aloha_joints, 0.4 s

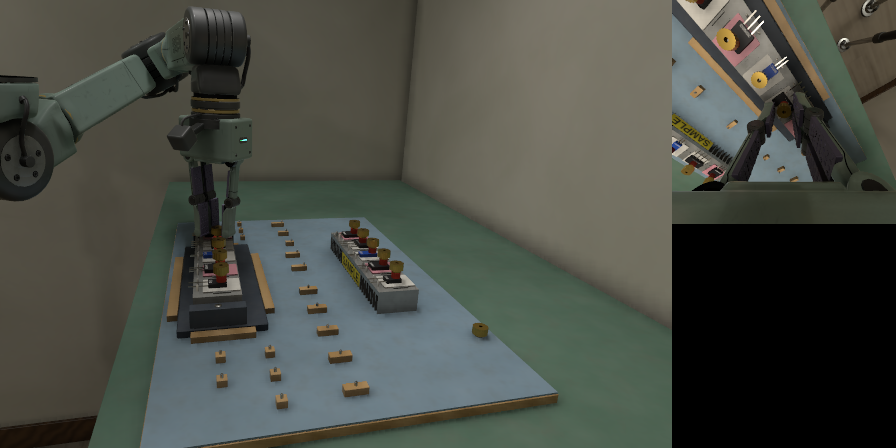R joints -39 109 66 134 59 92 48, 472 -174 88, -1 0 -100, -53 85 1, 23. Torso joints 569. Base. Camera 214 -783 292, 58 76 -29, 80 -60 5
[-0.675, 1.910, 1.155, 2.341, 1.034, 1.614, 0.831, 0.19, 0.569, 0.000, 0.000, 0.000]

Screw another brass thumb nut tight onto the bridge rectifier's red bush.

[-0.684, 1.929, 1.160, 2.345, 1.029, 1.596, -0.035, 0.19, 0.570, 0.000, 0.000, 0.000]
